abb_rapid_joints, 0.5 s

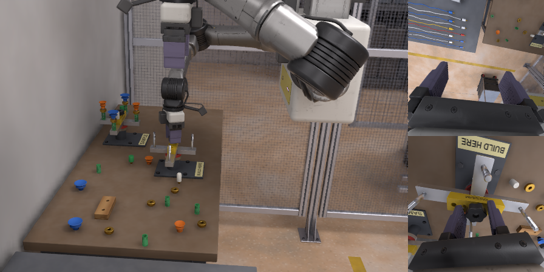R joints 88 28 -113 111 -101 69 -115, 439 -86 978, 0 0 -100, -34 94 0, 41. L joints 153 71 -122 106 116 -113 34, 380 440 1387, 0 0 -100, 0 -100 0, 94. Torso joints 442. Base. Camera 299 1301 1592, 2 -92 -40, -100 -4 4
T_ROB_R: MoveAbsJ [87.6,27.9,-112.6,110.7,-100.8,68.6,-114.8], vmax, fine, tool0;
T_ROB_R: g_MoveTo 40.8;
T_ROB_L: MoveAbsJ [153.2,71.5,-121.8,105.6,115.8,-112.7,34.0], vmax, fine, tool0;
T_ROB_L: g_MoveTo 94.0;
Set_torso [442.3];
Set_base [0.0,0.0,0.0];

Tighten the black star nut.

T_ROB_R: MoveAbsJ [89.5,27.2,-114.9,110.6,-99.7,66.7,-163.8], vmax, fine, tool0;
T_ROB_R: g_MoveTo 0.9;
T_ROB_L: MoveAbsJ [153.2,71.5,-121.8,105.7,115.8,-112.7,34.0], vmax, fine, tool0;
